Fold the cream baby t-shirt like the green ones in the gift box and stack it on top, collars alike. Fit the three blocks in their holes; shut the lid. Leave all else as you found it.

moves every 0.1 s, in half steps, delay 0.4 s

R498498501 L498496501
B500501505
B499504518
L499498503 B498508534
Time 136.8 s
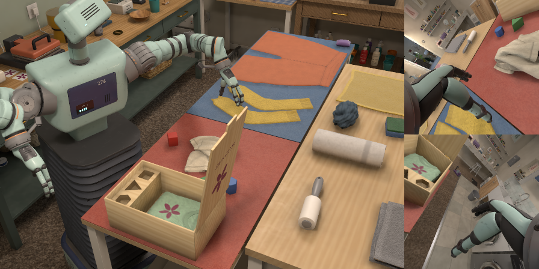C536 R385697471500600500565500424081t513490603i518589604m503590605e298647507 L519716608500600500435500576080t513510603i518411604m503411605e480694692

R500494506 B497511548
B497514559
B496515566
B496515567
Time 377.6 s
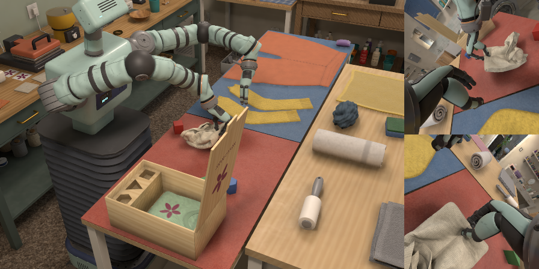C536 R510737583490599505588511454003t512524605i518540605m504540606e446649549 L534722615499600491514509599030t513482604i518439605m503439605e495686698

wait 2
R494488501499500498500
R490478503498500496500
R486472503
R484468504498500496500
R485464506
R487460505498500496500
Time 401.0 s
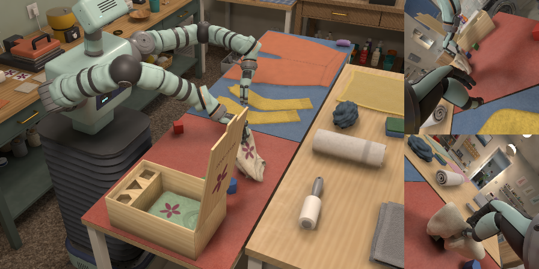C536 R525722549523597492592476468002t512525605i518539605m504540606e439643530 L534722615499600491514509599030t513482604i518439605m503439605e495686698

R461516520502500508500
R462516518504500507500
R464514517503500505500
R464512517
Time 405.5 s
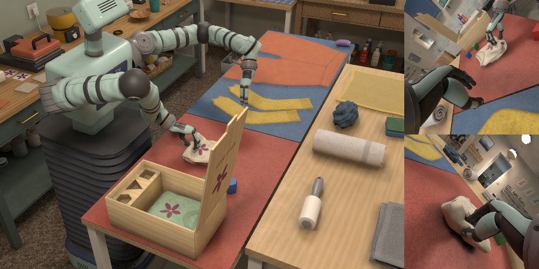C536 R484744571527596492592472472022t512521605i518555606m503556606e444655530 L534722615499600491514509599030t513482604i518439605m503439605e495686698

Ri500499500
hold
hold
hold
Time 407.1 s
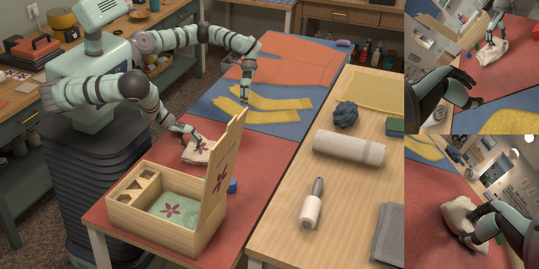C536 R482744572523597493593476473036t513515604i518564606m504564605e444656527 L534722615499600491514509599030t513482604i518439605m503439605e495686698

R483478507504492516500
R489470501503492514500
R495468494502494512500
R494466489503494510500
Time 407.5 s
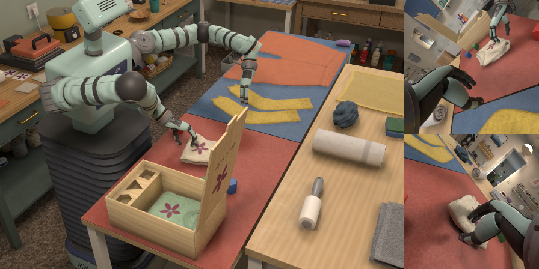C536 R476742576512599497597487479036t513515604i518564606m504564605e442653525 L534722615499600491514509599030t513482604i518439605m503439605e495686698

R496466488502496508500
R496468488502498508500
R497472490501498506500
R496484493500498504500
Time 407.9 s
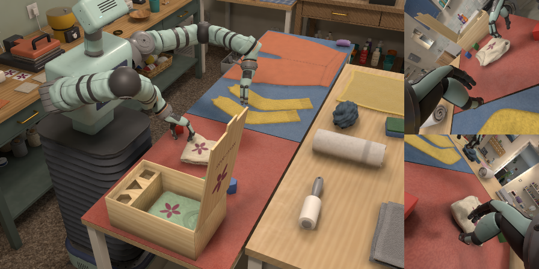C536 R474736576502600500599498484036t513515604i518564606m504564605e437647520 L534722615499600491514509599030t513482604i518439605m503439605e495686698

R498494496
hold
hold
R500502500500504496500
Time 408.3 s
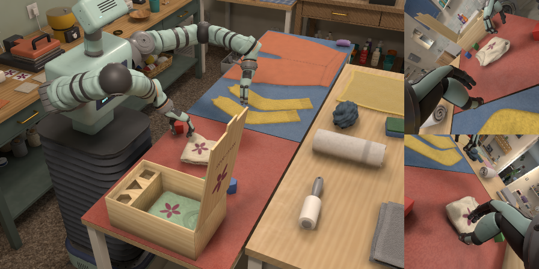C536 R474730574497600501599503486036t513515604i518564606m504564605e433644518 L534722615499600491514509599030t513482604i518439605m503439605e495686698

R504506500498506492500
R506512499496510488500
R508518498497512486500
R508524498497514486500
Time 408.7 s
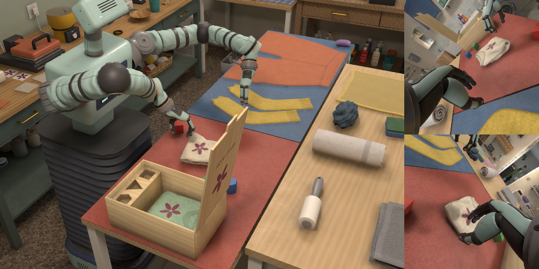C536 R474730574497600501599503486036t513515604i518564606m504564605e433644518 L534722615499600491514509599030t513482604i518439605m503439605e495686698

R505528497496514484500
R505530497496512484500
R504532498498508488500
R501534497499504494500
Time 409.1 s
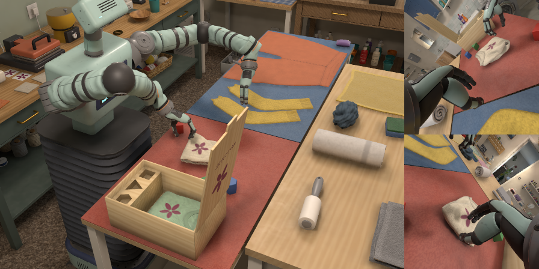C536 R476734573506600498597494478036t513515604i518564606m504564605e438647522 L534722615499600491514509599030t513482604i518439605m503439605e495686698

R501534497
R501528497
R497524499e508520503
R497512499e505510504
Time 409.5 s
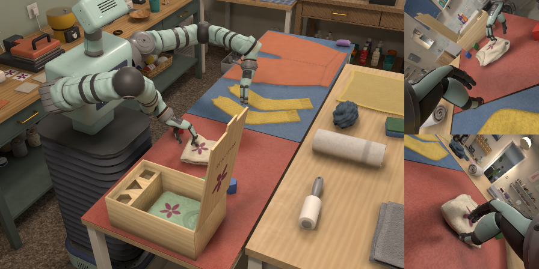C536 R478742573515599496594484471036t513515604i518564606m504564605e443654526 L534722615499600491514509599030t513482604i518439605m503439605e495686698

R497502499
Rm500500501
hold
Rm499499501
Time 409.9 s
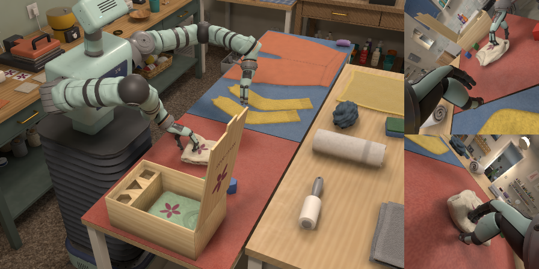C536 R479748573515599495594484471036t513515604i518564606m504564605e444658527 L534722615499600491514509599030t513482604i518439605m503439605e495686698

Ri500500499
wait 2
Ri501500500
Rt500504500i500497501m500495500
Rt500505500m500494500
Ri500496500
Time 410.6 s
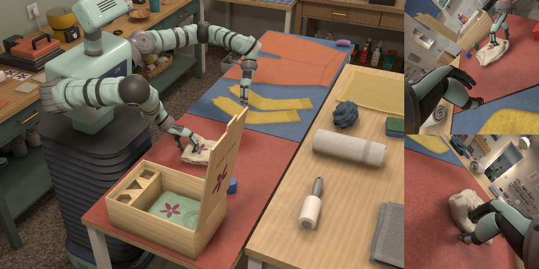C536 R479748573515599495594484471036t513515604i518564605m503564606e444658527 L534722615499600491514509599030t513482604i518439605m503439605e495686698

Rt500504500i500494500m500494499
Rt500504500i500494500m500494499
Rt500504500m500494500
Rt500504500i500494500m500495500
Rt500504500i500494500m500495500
Rt500504500i500494500m500494500
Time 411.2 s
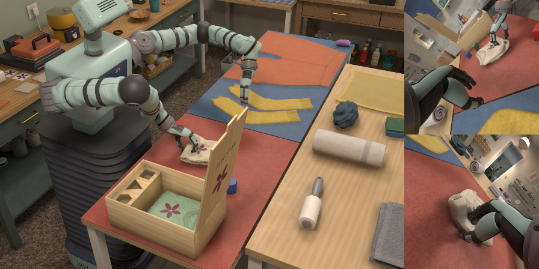C536 R479748573515599495594484471026t513520605i518559605m503558606e444658527 L534722615499600491514509599030t513482604i518439605m503439605e495686698

Rt500505500i500493500m500494500
Rt500505500i500493500m500494500
Rt500505500i500492499m500493499
Rt500506500i500491499m500493499
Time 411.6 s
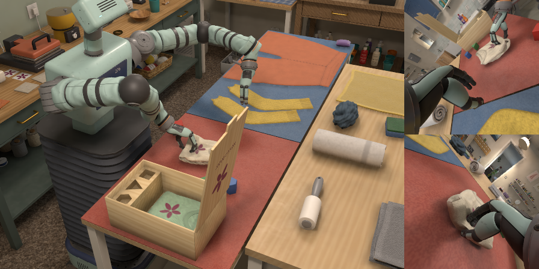C536 R479748573515599495594484471016t513524605i517554606m503553606e444658527 L534722615499600491514509599030t513482604i518439605m503439605e495686698

Rt500507499i500491498m501493499
Rt500508499i500491498m501498499
Rt500507498i500494498m501497498
Rt501517495i499489496m500494497
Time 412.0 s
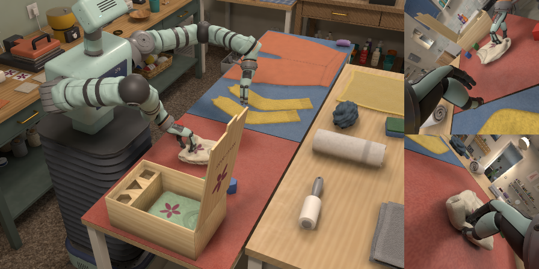C536 R479748573516599495594484471008t513527605i518548606m503548606e444658527 L534722615499600491514509599030t513482604i518439605m503439605e495686698

Rt502525490i498483493m500490496
Rt503529487i497480491m500489495
Rm501490495
Rt503529487i498481491
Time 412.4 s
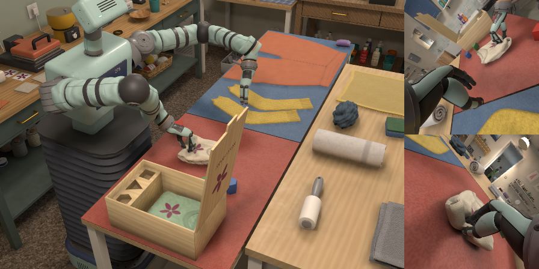C536 R479748573516599495594484471004t513528606i518545606m504546606e444658527 L534722615499600491514509599030t513482604i518439605m503439605e495686698

Rm502491496
hold
hold
hold
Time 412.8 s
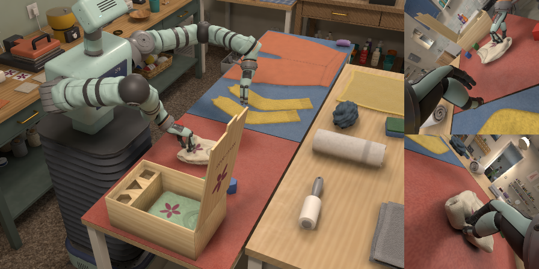C536 R479748573515599495594484471002t513529605i519543606m503544605e444658527 L534722615499600491514509599030t513482604i518439605m503439605e495686698

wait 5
R499494498
R499484498
R502474499501500502500
R504468498
R504466498
R503466496501500502500
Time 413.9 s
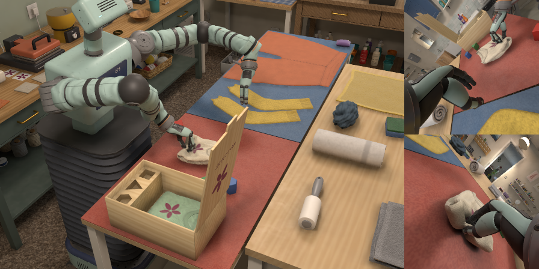C536 R479747573515599495594484470002t513529605i518543606m504544606e444657527 L534722615499600491514509599030t513482604i518439605m503439605e495686698

R501470497
R499476498
R500486500
hold
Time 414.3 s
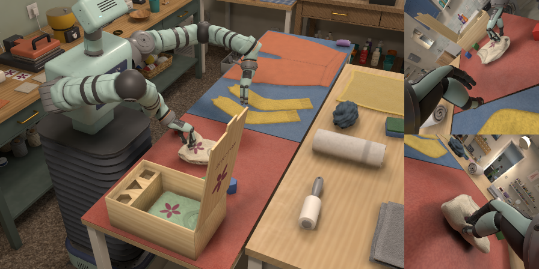C536 R480741572514599496594485470002t513529605i518543606m504544606e441652525 L534722615499600491514509599030t513482604i518439605m503439605e495686698

hold
hold
hold
R501488497
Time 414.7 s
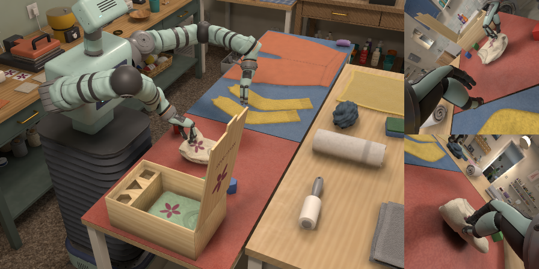C536 R481737572514599496594486470002t513529605i518543606m504544606e440649525 L534722615499600491514509599030t513482604i518439605m503439605e495686698

R505480497
R507474496501500502500
R507472496
R511468494501500502500
R513466495
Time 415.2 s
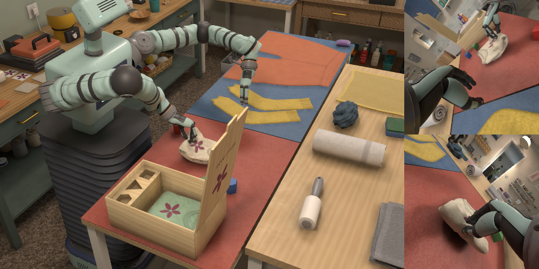C536 R481736572514599496594486470002t513529605i518543606m504544606e439648524 L534722615499600491514509599030t513482604i518439605m503439605e495686698

R514464493501500502500
R514462493
R518458491501500502500
R519460490e486480498
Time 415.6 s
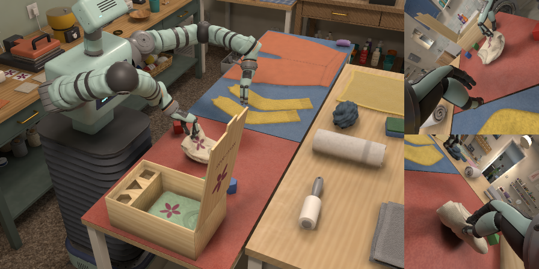C536 R484730571512599497595488470001t513529605i518543606m504544606e436644522 L534722615499600491514509599030t513482604i518439605m503439605e495686698

R523460488501502502500e486480498
R525460487501502502500e488488495
R527460486501502502500e493496495
R527460486501502502500
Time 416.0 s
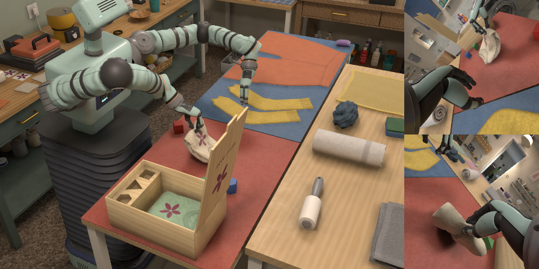C536 R488722570510599497595489470001t513529605i518543606m504544606e433640521 L534722615499600491514509599030t513482604i518439605m503439605e495686698

R524462485501502502500
R524462485
R520462487501502502500
R516462487
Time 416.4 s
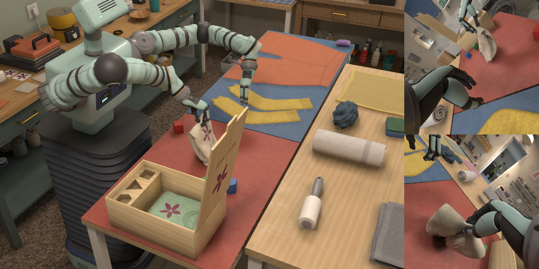C536 R494714567509600498595491469001t513529605i518543606m504544606e430637520 L534722615499600491514509599030t513482604i518439605m503439605e495686698

R512464485500502500500
R507466483500504500500
R502470483
R502472483501502502500
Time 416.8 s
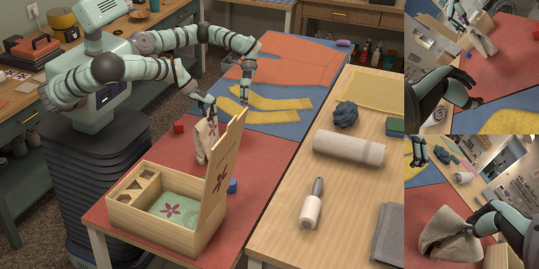C536 R500706564507600498594493467001t513529605i518543606m504544606e429636519 L534722615499600491514509599030t513482604i518439605m503439605e495686698

R501474484501502502500
R498480488500502500500
R498488492
hold
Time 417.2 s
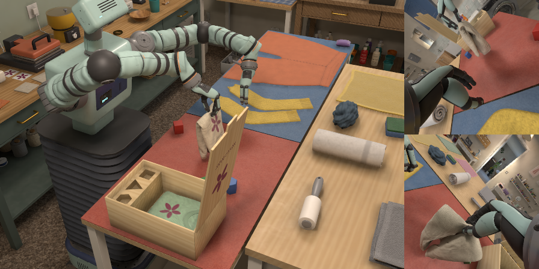C536 R502700561506600498594494466001t513529605i518543606m504544606e426634518 L534722615499600491514509599030t513482604i518439605m503439605e495686698

R497496499
hold
hold
hold
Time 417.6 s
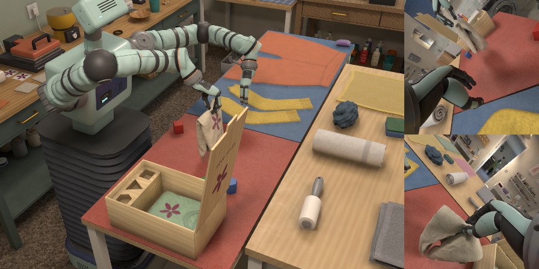C536 R502697558506600499593494464001t513529605i518543606m504544606e425633517 L534722615499600491514509599030t513482604i518439605m503439605e495686698

hold
hold
hold
R505496497
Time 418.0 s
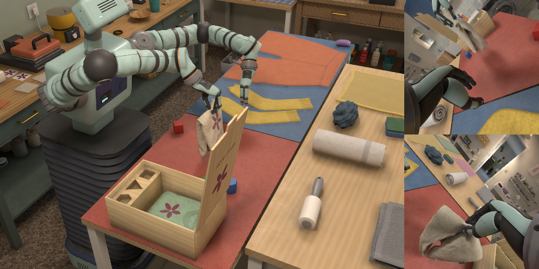C536 R502697558506600498593494464001t513529605i518543606m504544606e425633517 L534722615499600491514509599030t513482604i518439605m503439605e495686698

R514498493499502498500
R519498493
R520500492498504496500
R522500491
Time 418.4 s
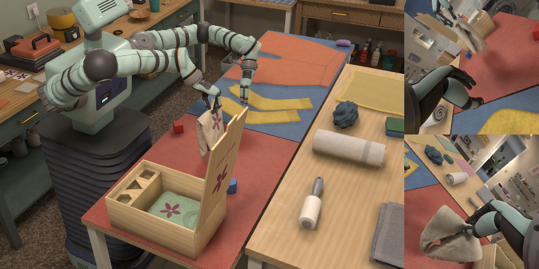C536 R503696558506600498593494464001t513529605i518543606m504544606e426634517 L534722615499600491514509599030t513482604i518439605m503439605e495686698

R525500492498502496500
R527502491499504494500
R527504491499504494500
R527506491497504495500
